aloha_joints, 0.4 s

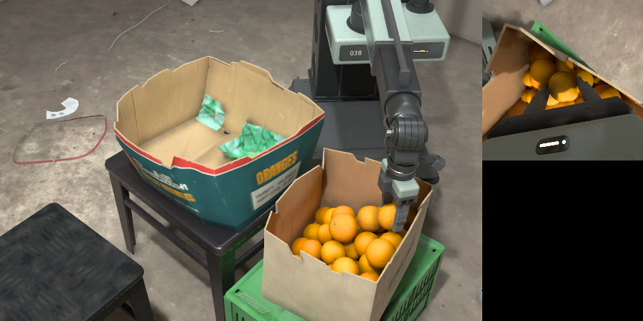R joints 5 172 0 -90 -105, 740 -55 515, 0 0 -100, 98 18 0, 64. Torso joints 272. Camera 1711 -391 1563, -75 -2 -66, 0 100 -3
[0.081, 0.172, 0.001, -1.570, -1.834, 0.58, 0.272]

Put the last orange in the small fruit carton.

[0.081, 0.172, 0.001, -1.570, -1.834, 0.52, 0.266]
